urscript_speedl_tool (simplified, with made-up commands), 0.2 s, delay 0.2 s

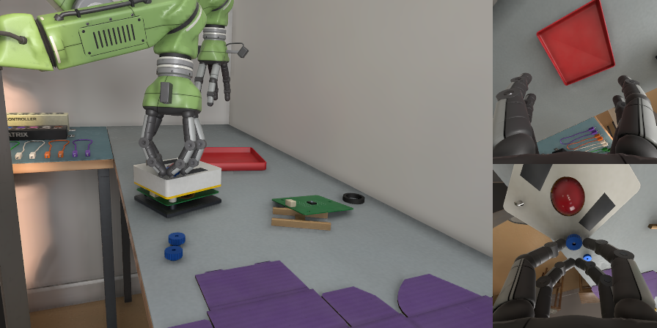R -120 178 622, -2 98 -21, 100 0 -9, 24, tips 19 -20 146, 18 20 146, -18 7 147, -18 -7 147. L -85 100 1041, 0 100 0, -24 0 -97, 126, tips 18 74 147, 18 -74 147, -18 -74 147, -18 74 147. Base. Camera 270, 1 26 97, 100 -4 0

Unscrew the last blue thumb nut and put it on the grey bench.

right: speedl(in_tool([0.008, 0.030, 0.000, -0.42, -0.01, -2.01]), a=5)
right: rq_move(248)
right: set_thumb([0.000, 0.012, -0.005])
right: set_index([0.000, -0.014, -0.007])
right: set_middle([0.000, -0.016, -0.008])
right: set_ring([0.000, 0.014, -0.008])
left: speedl(in_tool([0.000, 0.000, 0.000, 0.00, 0.00, 0.00]), a=5)
left: rq_move(0)
left: set_thumb([0.000, 0.000, 0.000])
left: set_index([0.000, 0.000, 0.000])
left: set_middle([0.000, 0.000, 0.000])
left: set_ring([0.000, 0.000, 0.000])
set_base([0.000, 0.000, 0.00])
